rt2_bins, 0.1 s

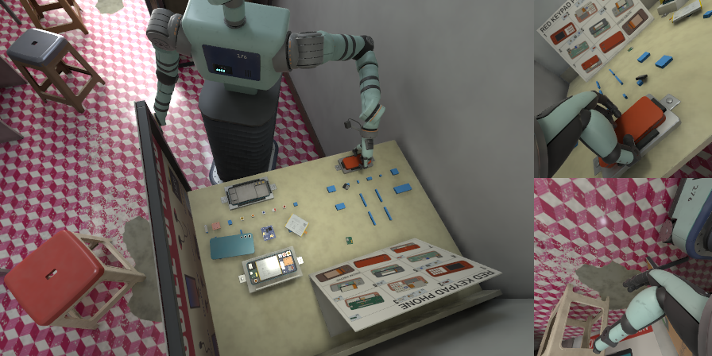R 184 -493 467, 82 -51 -27, 3 50 -87, 81, tips 13 -10 103, 18 89 104, 3 90 105. L 229 517 841, 6 -12 -99, -90 -43 -1, 20, tips 13 -18 89, 14 -63 90, 5 -36 62. Base. Camera 800 199 1759, -42 -2 -91, -17 98 6

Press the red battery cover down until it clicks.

0 128 128 128 128 128 128 0 128 128 128 128 128 128 128 128 128 128 128 128 128 128 128 203 128 128 128 128 128 128 128 128 128 128 128 128
